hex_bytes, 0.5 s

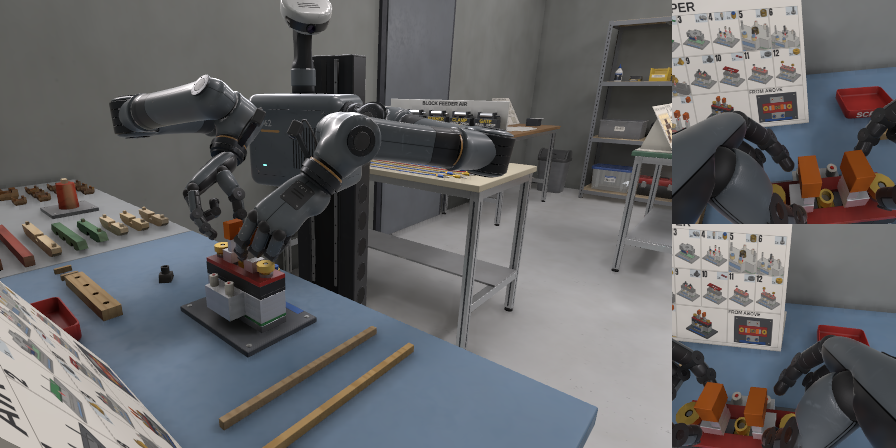R -188 225 685, 37 85 -37, -82 11 -56, 20, tips 16 21 123, 26 71 125, 6 45 70, -13 40 63. L -119 239 621, -39 86 33, 50 -10 86, 21, tips 16 -20 124, 26 -71 125, 6 -43 70, -13 -42 61. Base. Camera 375, 0 30 95, 100 0 0

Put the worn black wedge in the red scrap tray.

62E8BF695796706831C948008008008008008008007F482480380081889383A5937F97D5805CA680080080080080080080080181E80280A825800800800
